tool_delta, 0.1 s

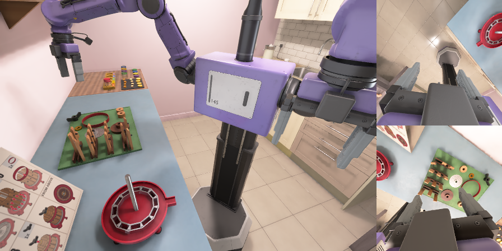R -470 227 686, -6 99 -10, -86 0 50, 94. L 223 201 236, 0 100 0, -81 0 58, 94. Base. Camera 1468, 1 56 83, 100 -2 0

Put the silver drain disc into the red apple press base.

R498502506500502499500 L500499500 B500500500
